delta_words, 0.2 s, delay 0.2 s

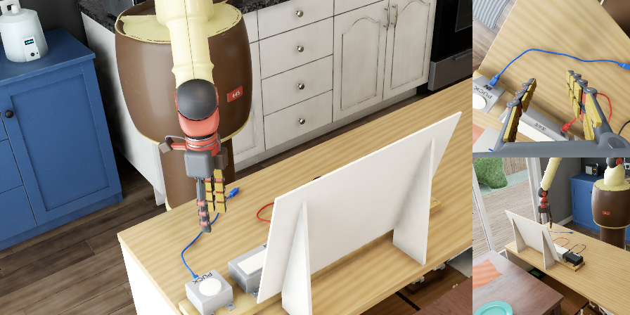R -115 790 1012, 0 100 -1, 25 1 97, 60. Base. Camera 881, -4 54 84, 100 8 0

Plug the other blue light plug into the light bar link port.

R right 26 away 73 ccw 34 B500500500
